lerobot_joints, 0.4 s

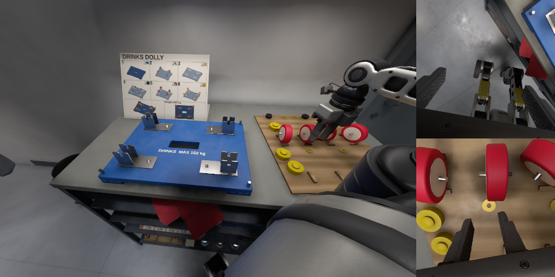R joints 84 121 -84 108 95 -90 10, 195 -566 941, 1 2 -100, -38 -92 -2, 36. L joints 120 48 -89 112 118 -104 68, 359 179 1108, 0 0 -100, 0 -100 0, 110. Torso joints 379. Base. Head -34 42. Camera 109 -47 1259, 62 -42 -67, -56 -83 0
{"right_j1.pos": 84.1, "right_j2.pos": 120.7, "right_j3.pos": -83.8, "right_j4.pos": 108.0, "right_j5.pos": 94.5, "right_j6.pos": -89.7, "right_j7.pos": 9.8, "right_grip.pos": 33, "left_j1.pos": 119.9, "left_j2.pos": 47.7, "left_j3.pos": -88.8, "left_j4.pos": 111.6, "left_j5.pos": 117.9, "left_j6.pos": -103.6, "left_j7.pos": 67.5, "left_grip.pos": 100, "t1.pos": 378.5, "forward.pos": 0.0, "left.pos": 0.0, "turn_left.pos": 0.0, "pan.pos": -34.0, "tilt.pos": 41.9}

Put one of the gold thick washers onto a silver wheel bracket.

{"right_j1.pos": 82.9, "right_j2.pos": 120.5, "right_j3.pos": -87.3, "right_j4.pos": 108.3, "right_j5.pos": 92.3, "right_j6.pos": -85.6, "right_j7.pos": 12.2, "right_grip.pos": 33, "left_j1.pos": 120.0, "left_j2.pos": 47.7, "left_j3.pos": -88.9, "left_j4.pos": 111.6, "left_j5.pos": 117.9, "left_j6.pos": -103.6, "left_j7.pos": 67.5, "left_grip.pos": 100, "t1.pos": 378.5, "forward.pos": 0.0, "left.pos": 0.0, "turn_left.pos": 0.0, "pan.pos": -34.0, "tilt.pos": 41.9}
